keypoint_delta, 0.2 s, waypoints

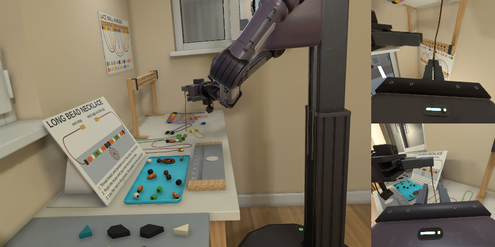R 12 220 1349, -77 3 -64, -64 1 77, 25. L -16 164 1318, -64 0 77, -77 0 -64, 3. Base. Camera 417, -2 24 97, 100 8 0

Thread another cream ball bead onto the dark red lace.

R480493483501492499501492499 L500500500503500503496500497 B500500500
